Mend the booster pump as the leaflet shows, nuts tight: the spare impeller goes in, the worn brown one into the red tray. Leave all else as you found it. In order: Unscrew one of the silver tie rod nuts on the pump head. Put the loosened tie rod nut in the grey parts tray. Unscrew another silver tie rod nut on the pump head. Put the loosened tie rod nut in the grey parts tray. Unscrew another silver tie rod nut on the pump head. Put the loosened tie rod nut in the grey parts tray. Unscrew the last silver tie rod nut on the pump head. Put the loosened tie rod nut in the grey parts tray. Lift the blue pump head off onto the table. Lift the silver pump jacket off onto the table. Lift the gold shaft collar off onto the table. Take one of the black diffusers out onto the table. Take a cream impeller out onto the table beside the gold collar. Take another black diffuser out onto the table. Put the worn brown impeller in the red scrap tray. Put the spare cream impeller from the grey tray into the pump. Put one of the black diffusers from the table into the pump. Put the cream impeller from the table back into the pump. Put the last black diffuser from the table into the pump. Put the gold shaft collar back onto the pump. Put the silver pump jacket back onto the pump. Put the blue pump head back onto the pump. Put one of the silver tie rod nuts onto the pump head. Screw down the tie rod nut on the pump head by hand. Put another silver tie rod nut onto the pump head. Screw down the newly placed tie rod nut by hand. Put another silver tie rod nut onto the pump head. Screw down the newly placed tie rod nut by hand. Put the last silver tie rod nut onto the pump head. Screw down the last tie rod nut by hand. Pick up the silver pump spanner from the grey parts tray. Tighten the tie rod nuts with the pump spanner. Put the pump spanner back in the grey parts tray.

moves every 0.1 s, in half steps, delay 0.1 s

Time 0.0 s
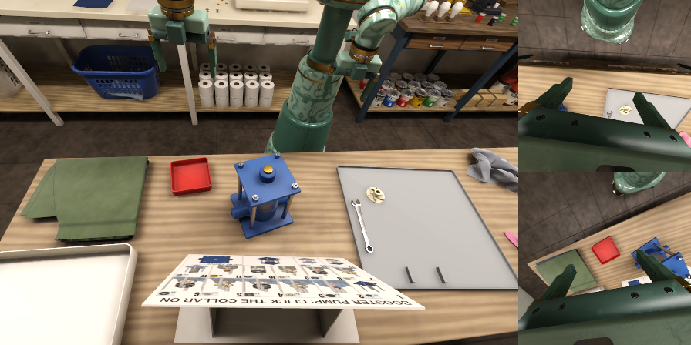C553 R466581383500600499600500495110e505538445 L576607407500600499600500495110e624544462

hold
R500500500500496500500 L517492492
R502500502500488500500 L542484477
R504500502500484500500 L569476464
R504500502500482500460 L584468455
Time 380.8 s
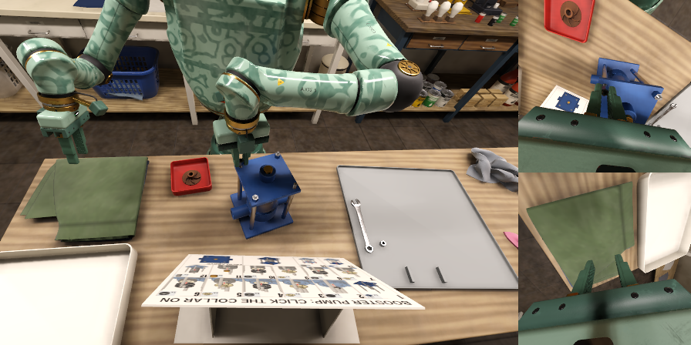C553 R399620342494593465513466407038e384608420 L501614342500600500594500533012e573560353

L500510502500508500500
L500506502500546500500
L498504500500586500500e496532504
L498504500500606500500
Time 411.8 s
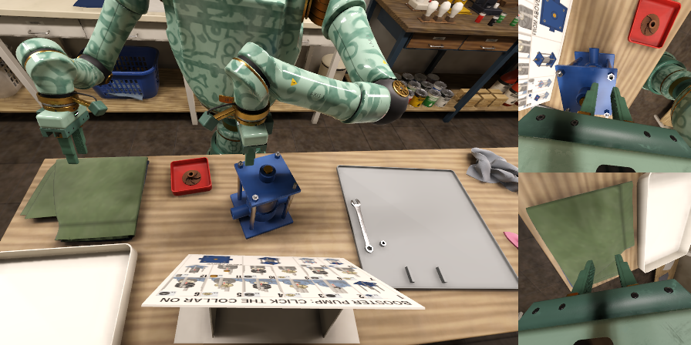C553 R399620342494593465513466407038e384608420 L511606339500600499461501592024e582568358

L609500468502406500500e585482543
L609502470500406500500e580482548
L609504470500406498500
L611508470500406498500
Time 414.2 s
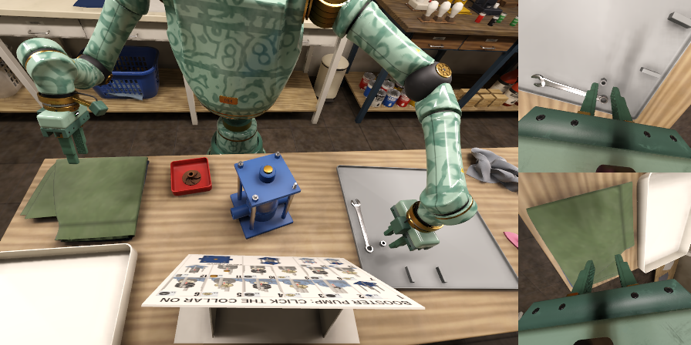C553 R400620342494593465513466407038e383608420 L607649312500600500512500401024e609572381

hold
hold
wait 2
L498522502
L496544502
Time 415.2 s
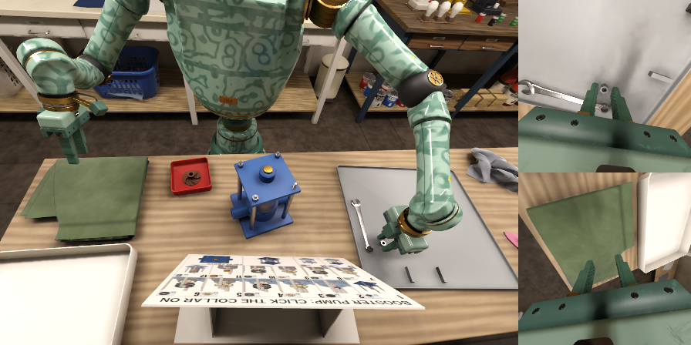C553 R400620342494593465513466407038e383609420 L606659312500600500512500401024e606577379

hold
L500500500500500500476
hold
hold
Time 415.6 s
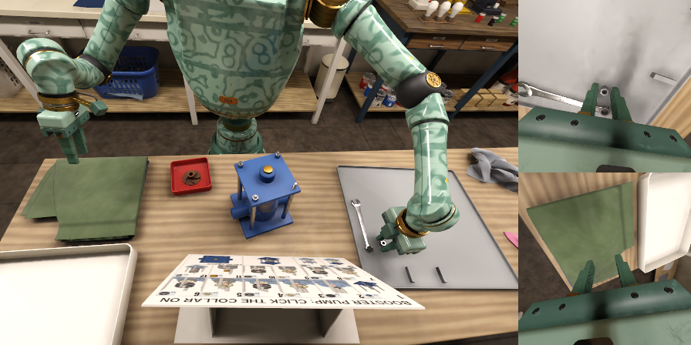C553 R400620342494593465513466407038e383609420 L606659312500600500512500401012e606577379

hold
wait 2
L496462502
L494426503500496500500
L492402503500492500500e530450513
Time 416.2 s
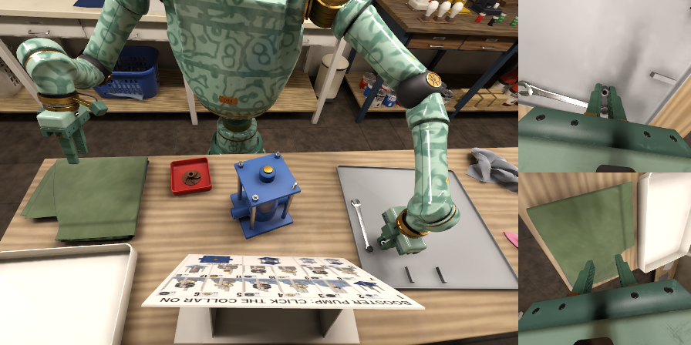C553 R400620342494593465513466407038e383609420 L605654312500600499512499401012e609574381

L488396503502488500500e525448511
L486392504502486500500
L484392504502486500500
L481392506502482500500
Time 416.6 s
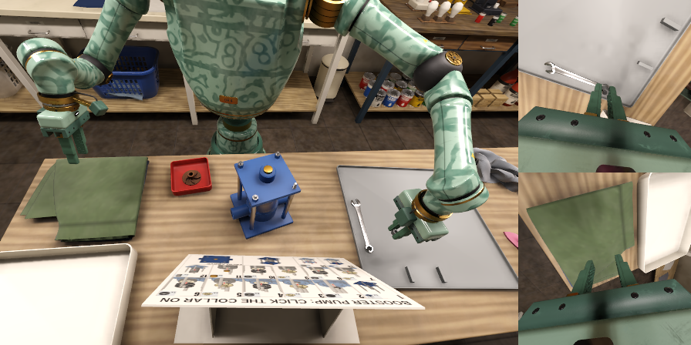C553 R400620342494593465513466407038e384608420 L603633312500600499521499402012e614564384

L471398509502472500500
L447416512502452502500
L423436516502430502500
L408458520502416500500
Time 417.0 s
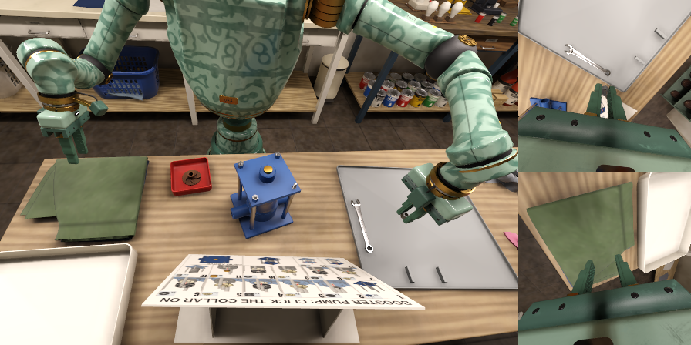C553 R400620342494593465513466407038e384608420 L594614314500600500546500411012e615557384

L402472523500410500500
L398480525500408500500
L396482525500408502500
L398482523502408502500
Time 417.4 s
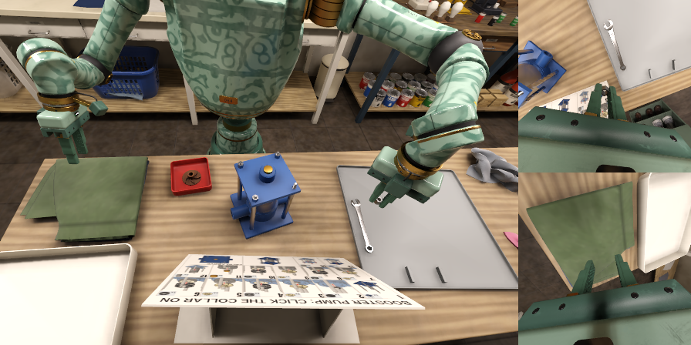C553 R400620342494593465513466407038e384608420 L574608319501600499590499457012e612555380

L398482523502408500500
L398482523500408500500
L400482523500408500500
L402484523500410502500
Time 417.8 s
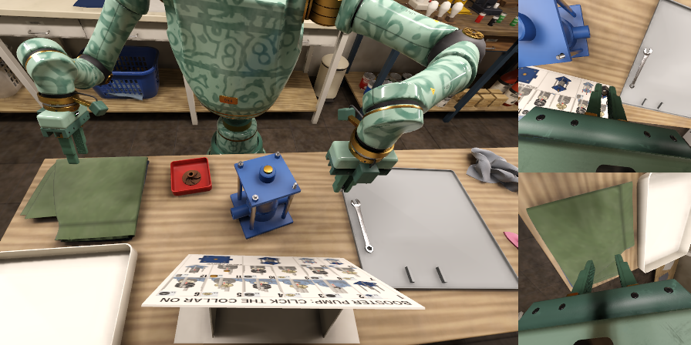C553 R399620342494593465513466407038e384608420 L553604324501600499597499523012e605550371

L408490522500416500500
L433508517500438500500
L461522510500464502500
L484520504500484502500
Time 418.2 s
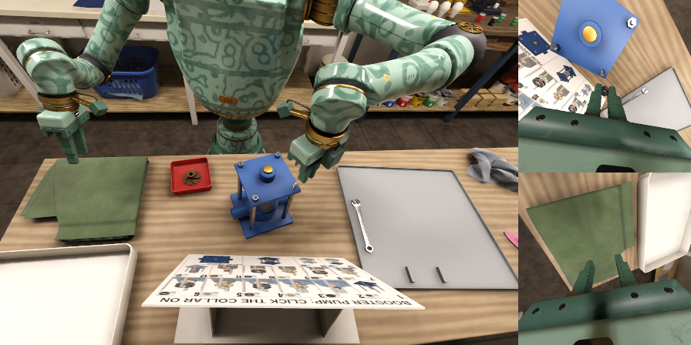C553 R399620342494593465513466407038e384608420 L536604328501600500573499568012e598548365

L496508502
hold
hold
hold
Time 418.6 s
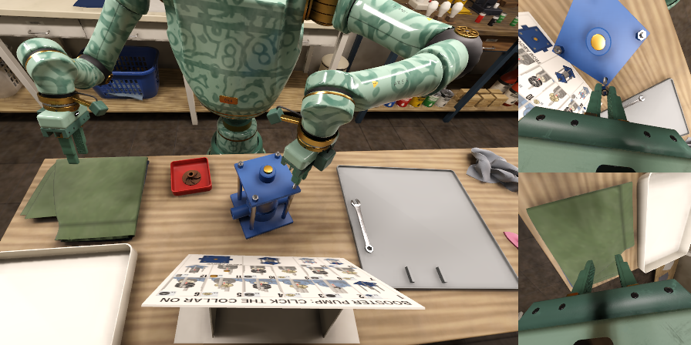C553 R399620342494593465513466407038e384608420 L535606328500600500570500571012e597548364

hold
hold
L498514502
L498528504498498500500
L498532504
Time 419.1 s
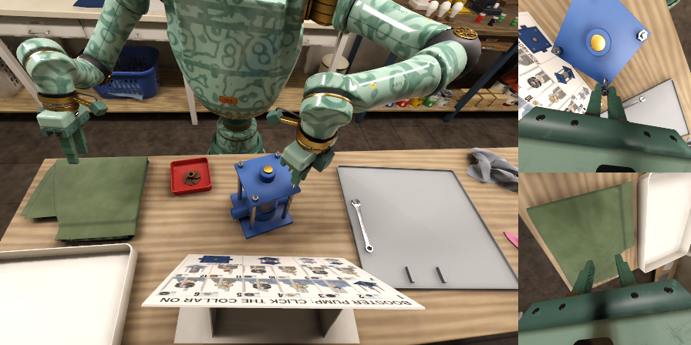C553 R399620342494593465513466407038e384608420 L535609328500600500570500572012e597550364

L500528502
L500516502
hold
hold
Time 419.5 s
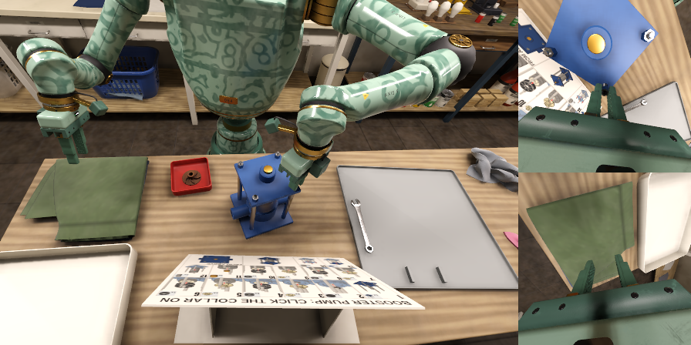C553 R399620342494593465513466407038e384608420 L535613329500600499570500572012e597552364

L500500500
hold
L500504500
L500508502
L500510502
L500510502500508500500
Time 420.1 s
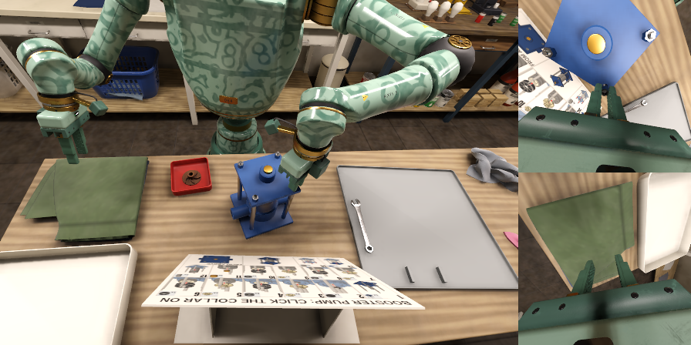C553 R399620342494593465513466407038e384608420 L535614329500600499570500572012e597553364

L500506500500546500500
L500504500502586500500
L500504500502606500500
L498504500500610500500
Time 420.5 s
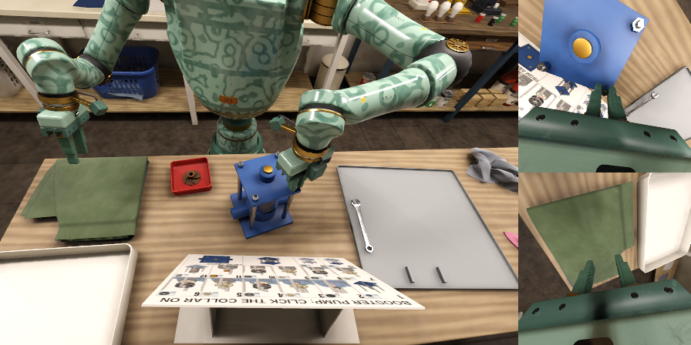C553 R399620342494593465513466407038e384608420 L535615329500600500596500528012e597555365

L498504500500610500500
L498504500500612500500
L498504500500612500500
L498504500500612500500
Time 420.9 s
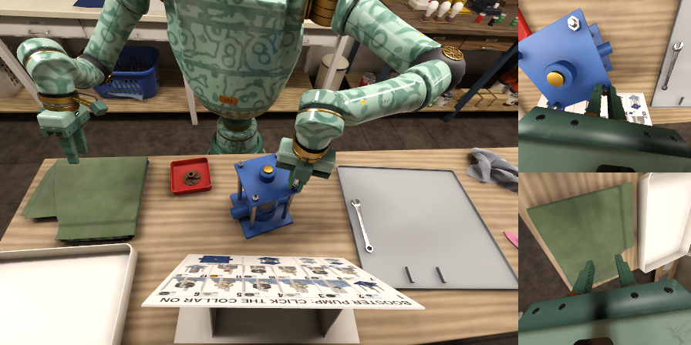C553 R400620342494593465513466407038e384608420 L534615329500600499592500460012e597559365

L496504500500612500500
L496504500502612500500
L496504502502610500500
L496504502500610502500
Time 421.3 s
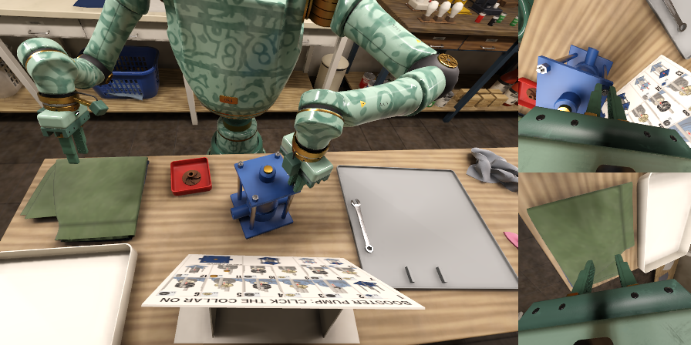C553 R400620342494593465513466407038e384608420 L534615329500600500534500406012e597562365

L496504502500612502500
L496504502500612502500
L496504502500612502500
L496504502500612502500
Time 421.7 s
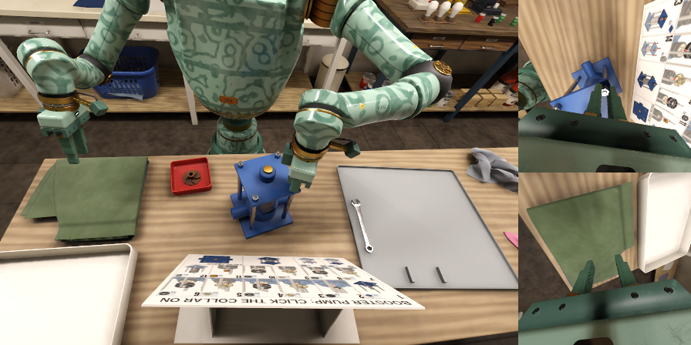C553 R400620342494593465513466407038e384608420 L534615329500600499456500410012e596566366

L498504502500612502500
L498504504500610502500e495530507
L498504504502612500500
L498504502502612500500
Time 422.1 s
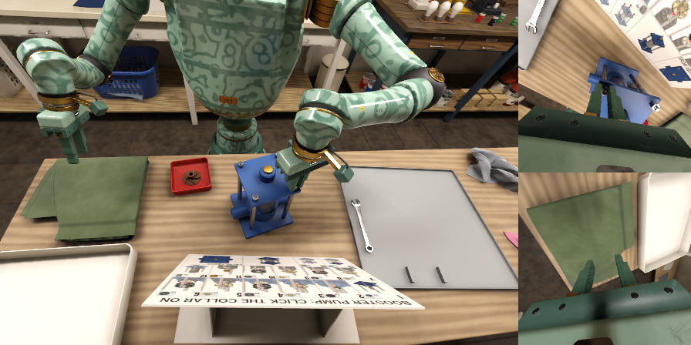C553 R399620342494593465513466407038e384608420 L535615329500600499405500469012e595571367

L498504502502612502500
L500504502502612502500
L500504502502612502500
L500504502500612502500e489534507
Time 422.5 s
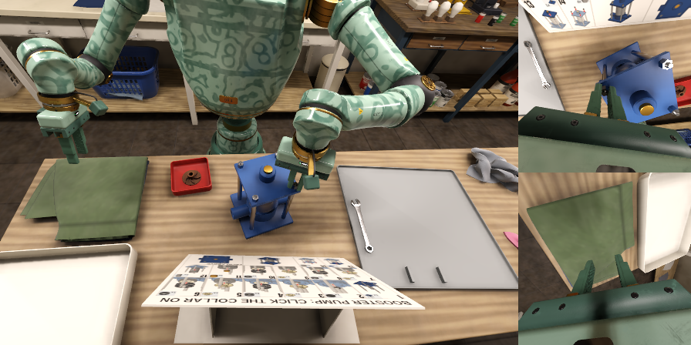C553 R399620342494593465513466407038e384608420 L535615329500600500412501547012e594575368

L500504502500612502500
L500504500500604502500
L500504500500568502500
hold
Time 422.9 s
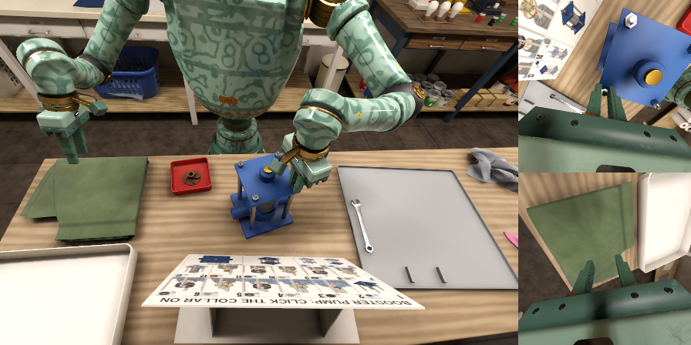C553 R399620342494593465513466407038e384608420 L535615329500600499468501595012e592580369

hold
L500504502502500500500
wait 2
L500504502500500500514
L500504502500500500509
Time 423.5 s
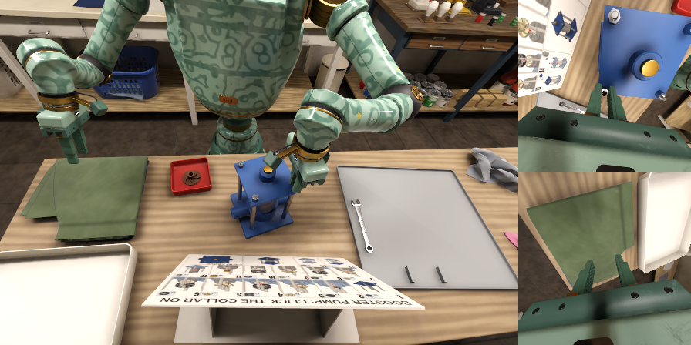C553 R399620342494593465513466407038e384608420 L535615329500600499473501596012e592581369

hold
L500500500
L500500500500494500500
L500498500500456500500
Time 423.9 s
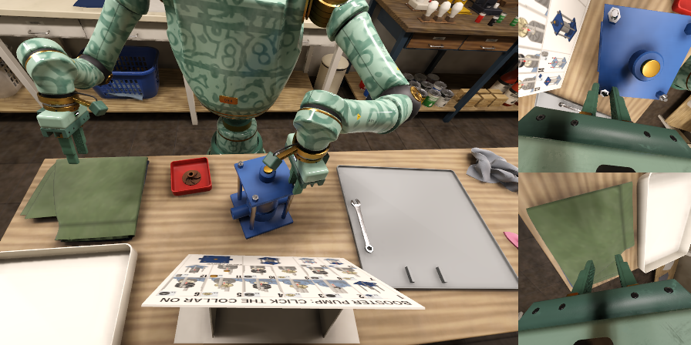C553 R399620342494593465513466407038e384608420 L535616329500600499472501596021e592581369

L500498500500414500500
L500498502500394500500e508478495
L500498502500390500500
L500498500500390500500
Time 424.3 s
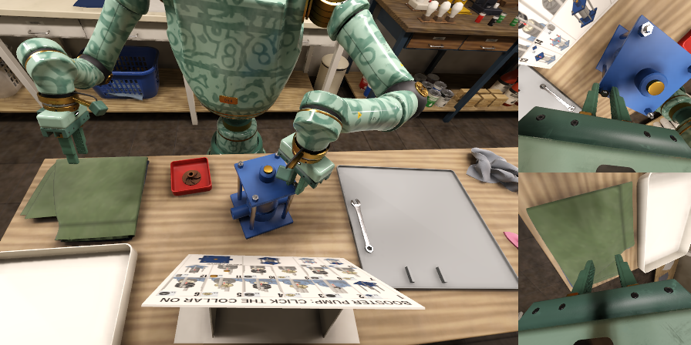C553 R399620342494593465513466407038e384608420 L535616329500600499416500555021e594576368

L500498500500390500500
L500498502500390500500
L500498502500390500500
L500498500500390500500
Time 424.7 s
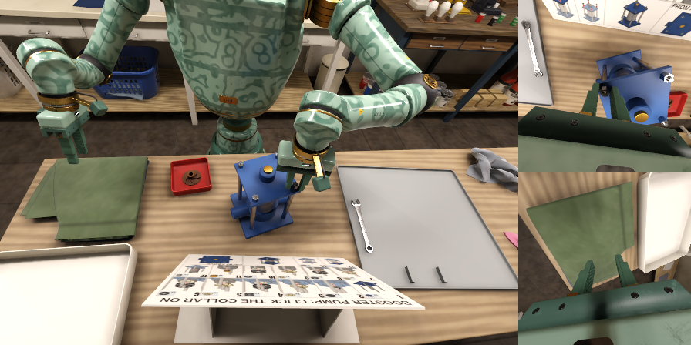C553 R399620342494593465513466407038e384608420 L535616329500600499401500488021e596570367

L500498500500388500500e502484496
L500500502500390500500
L500500502502392500500
L500498500500390500500
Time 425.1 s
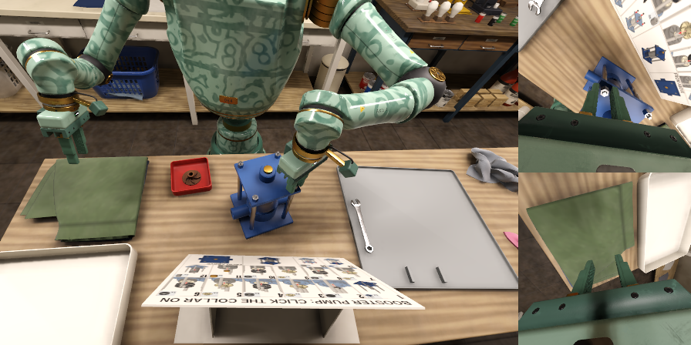C553 R399620342494593465513466407038e384608420 L535616329500600499440499420021e597567366

L500498500500388498500
L500498502500390498500
L500498502500390500500
L500498500500390500500
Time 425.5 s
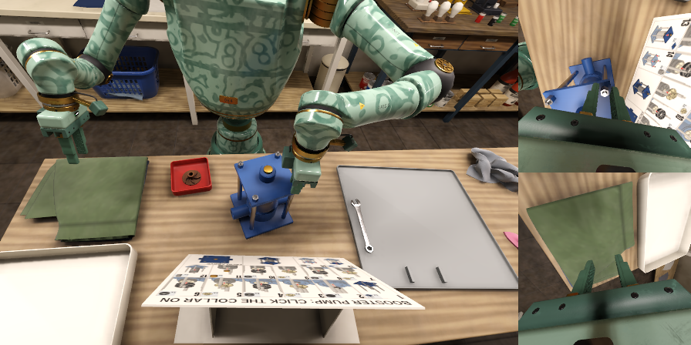C553 R399620342494593465513466407038e384608420 L535616329500600499517499401021e597562365

L500498500500392500500
L498498502500392500500
L498498502500390500500
L500498500500390500500
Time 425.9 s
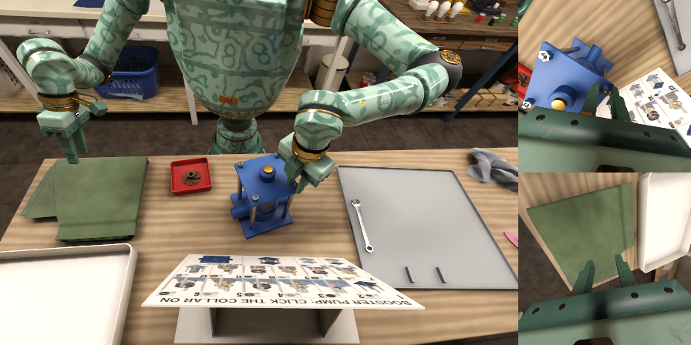C553 R399620342494593465513466407038e384608420 L534615329500600500582499443021e597557365

L500498500500390500500
L500498502500390500500e502488500
L500498502500390500500
L500498502500390500500
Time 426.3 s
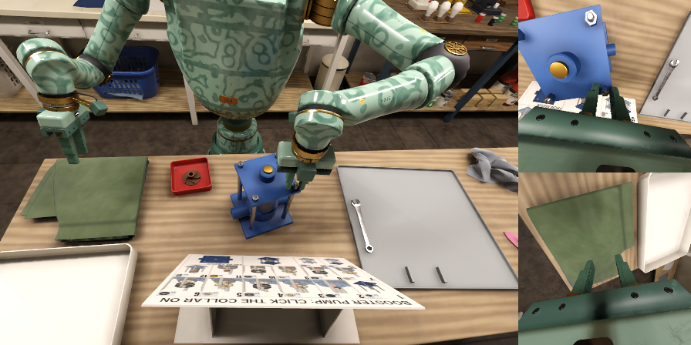C553 R399620342494593465513466407038e383609420 L534615329500600500598500520021e597554364

L500498500500398500500
L500500500500434500500
hold
hold
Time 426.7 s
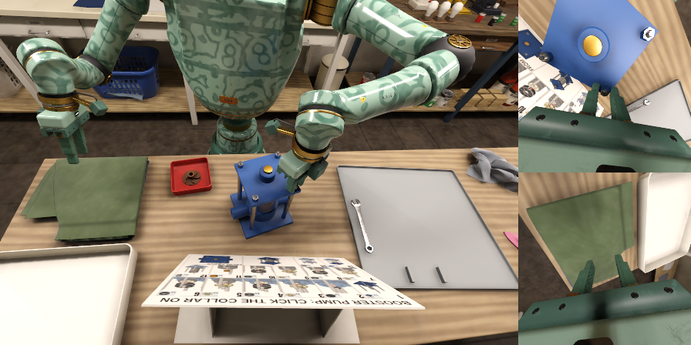C553 R399620342494593465513466407038e383608420 L534615329500600500570500572021e597552364

L500498502498500500479
hold
hold
hold
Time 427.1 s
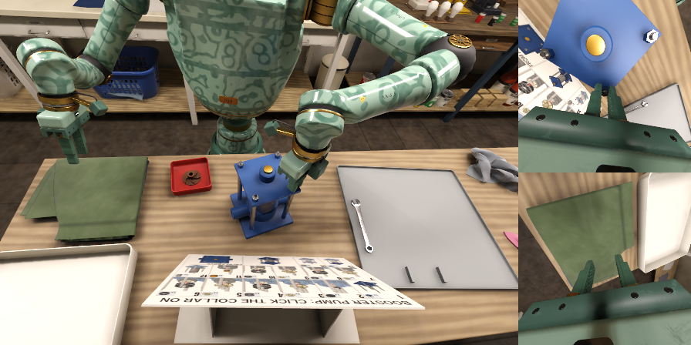C553 R399620342494593465513466407038e383608420 L534615329500600499569501572012e597552364

L500498502500508500500
L500498502502546500500
L500498502502586500500
L500498500500606500500
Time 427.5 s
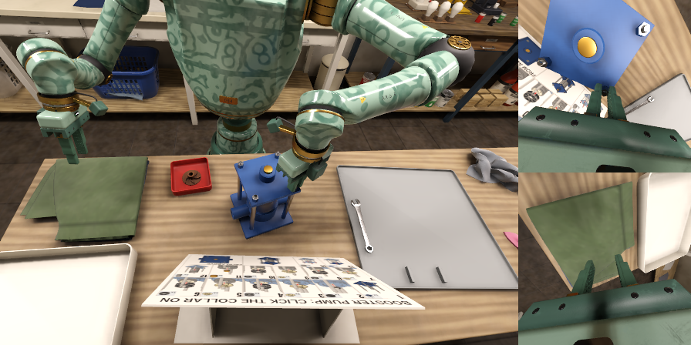C553 R400620342494593465513466407038e383608420 L534615329500600500588500547012e597553364

L500498500500610500500
L500498500500608500500
L498500500500610500500
L498500500500610500500
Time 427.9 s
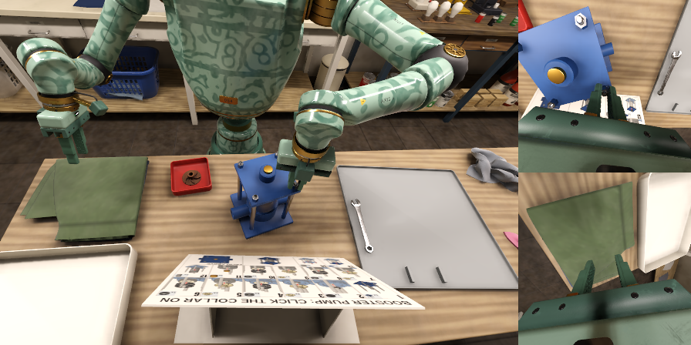C553 R400620342494593465513466407038e383608420 L535615329500600500595500469012e597557365

L498500500500610502500
L498500500500610500500
L498500500500610500500
L498500500500610502500e496526502
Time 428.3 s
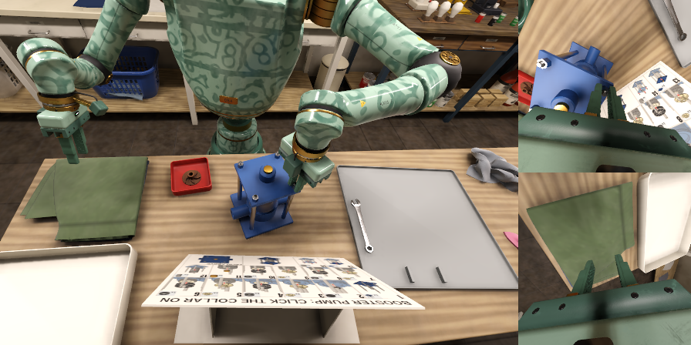C553 R400620342494593465513466407038e383608420 L535615329500600499543499410012e597560365

L498500500500610500500
L498500500500610500500
L498500500500610502500
L498500502500610502500
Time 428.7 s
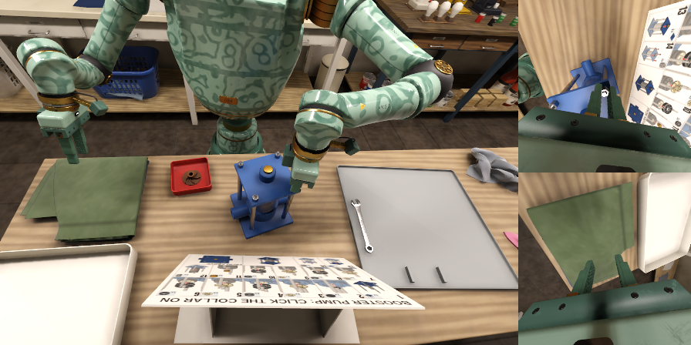C553 R400620342494593465513466407038e383609420 L535615329500600499465499406012e597565366

L498500502500610500500
L496500502500610500500
L498500502502610502500e490528503
L498500502502610502500
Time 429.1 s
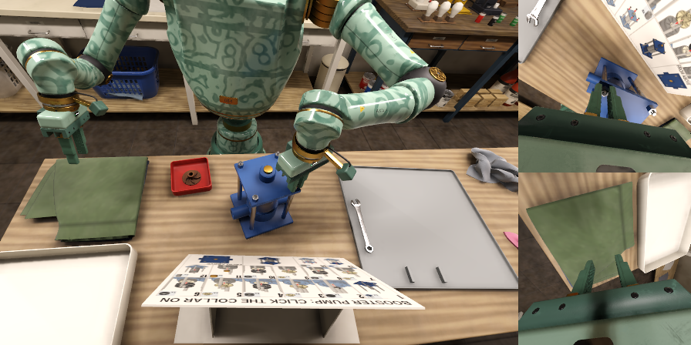C553 R400620342494593465513466407038e383608420 L535615329500600500408500460012e596570366

L498500502500612500500
L498500502500610500500
L498500502500610502500
L498500502500610502500
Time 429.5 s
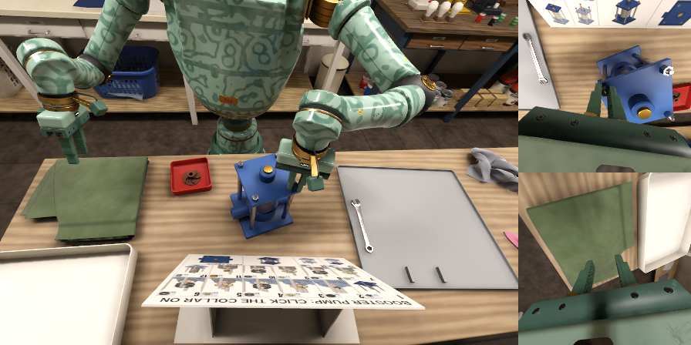C553 R400620342494593465513466407038e384608420 L535615329500600499408500539012e594574367

L498500502500610502500e489530505
L498500502500610502500
L498500502500602500500
L498500502500564500500
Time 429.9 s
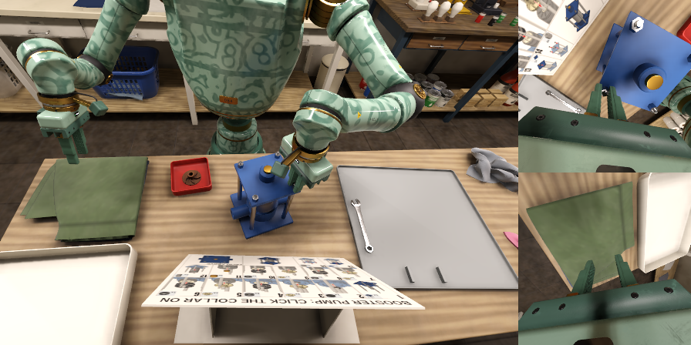C553 R400620342494593465513466407038e384608420 L534615329500600499462501593012e592580368

L500500500502524500500
hold
L500500500500500500500
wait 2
L500500500500500500515
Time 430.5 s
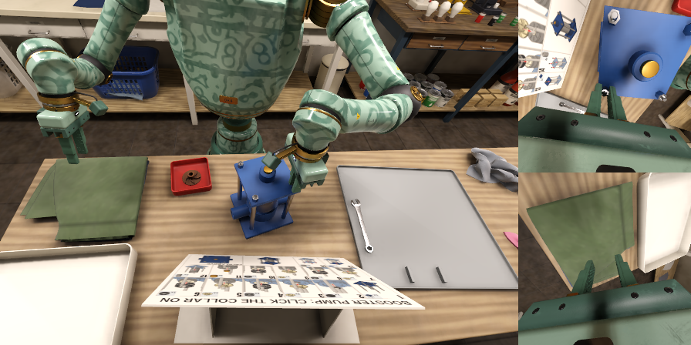C553 R400620342494593465513466407038e384608420 L534615329500600500473500596012e592580368

L500500500500500500509
hold
hold
L500500502500492502500
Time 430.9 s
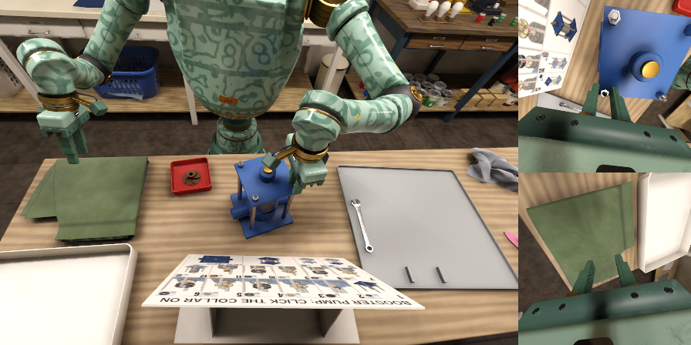C553 R399620342494593465513466407038e384608420 L534616328500600500473500596021e592580368

L500500502500456500500
L500498502500416500500e508482497
L500498500500394500500
L500498502500390500500
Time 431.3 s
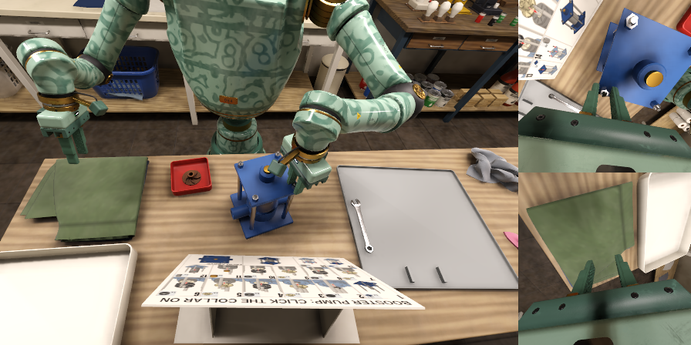C553 R399620342494593465513466407038e384608420 L534616329500600500437500577021e593577368

L500498500500390498500
L500498500500390498500
L500500502500390500500e506482497
L500498502498390500500
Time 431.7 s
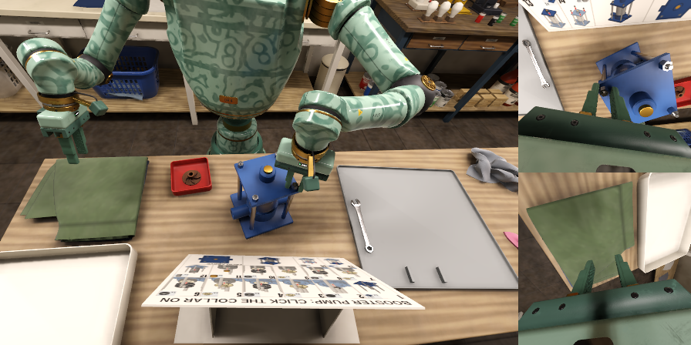C553 R399620342494593465513466407038e384608420 L534616329500600500400500508021e595572367

L500498502500390500500
L500498500500390500500
L500500500500390500500
L500500502500390498500
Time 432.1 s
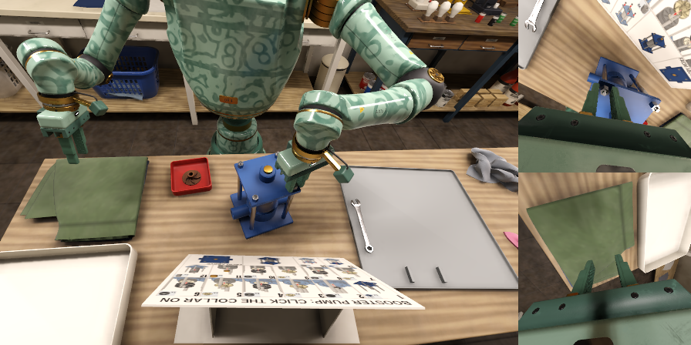C553 R399620342494593465513466407038e384608420 L534616329500600500425500434021e596567366

L500498502500390500500
L500498502500390500500
L500498500500390500500
L500498500500390500500e502486498
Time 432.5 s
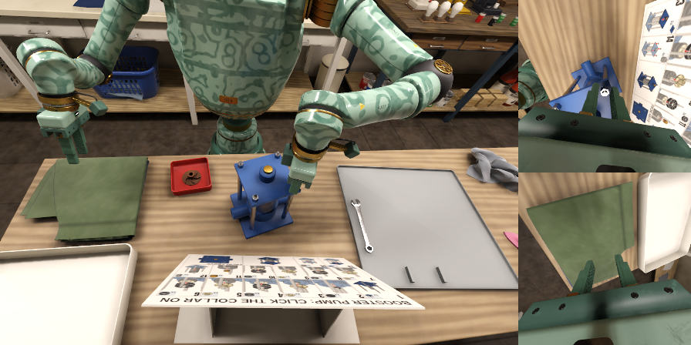C553 R400620342494593465513466407038e384608420 L534616329500600499496499400021e597562365

L500498500500390500500
L500500502500390500500
L500500502500390500500
L500498502500390500500
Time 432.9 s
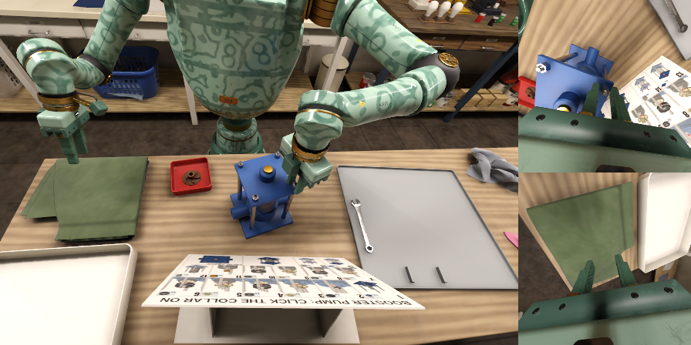C553 R400620342494593465513466407038e384608420 L534616329500600499569499428021e597559365

L500498502500390500500
L500498502500390500500
L500498500500390500500
L500498500500390500500
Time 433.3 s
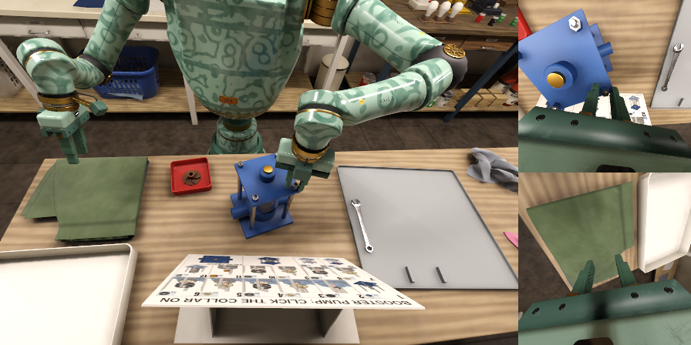C553 R399620342494593465513466407038e384608420 L534615329500600499600500500021e597555364

L500500500500390500500
L500500502500398500500
L500498502500434500500
hold
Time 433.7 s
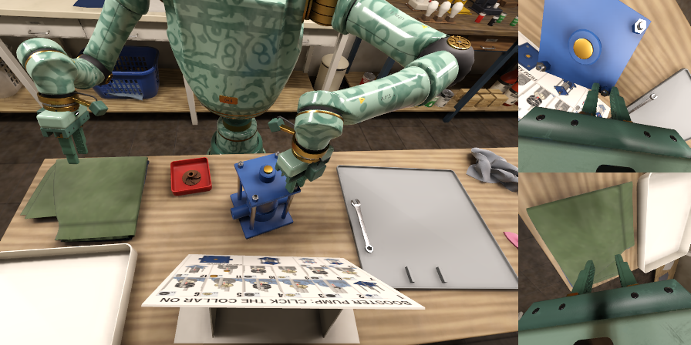C553 R399620342494593465513466407038e384608420 L534616329500600500573500568021e597551364

L500498500500496500500
L500500500500500500479
hold
hold
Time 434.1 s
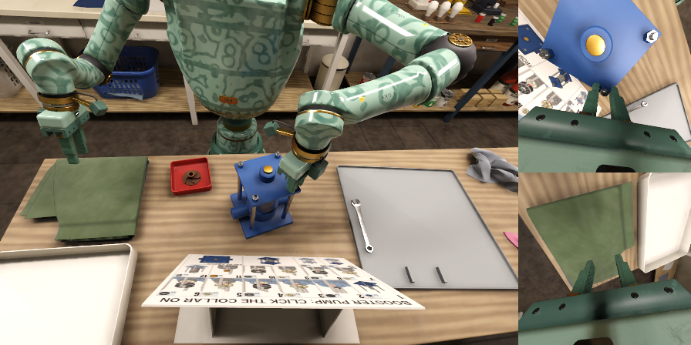C553 R399620342494593465513466407038e384608420 L534615329500600500570500572013e597551364

hold
L500500502500508500500
L500500502500544500500
L500500502500586500500
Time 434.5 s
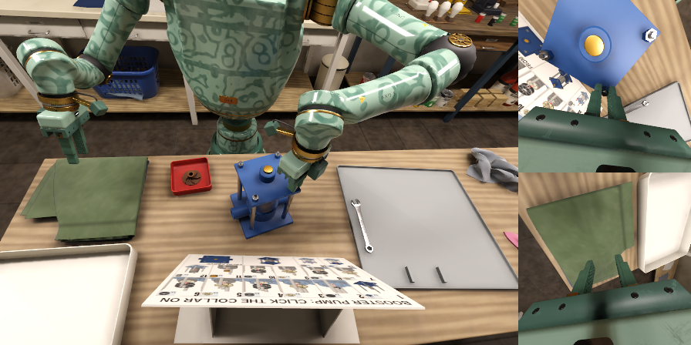C553 R399620342494593465513466407038e384608420 L534615329500600500578500562012e597552364

L500500500500606502500
L500500500500610502500
L500500500500610500500e498528502
L500500500500610500500
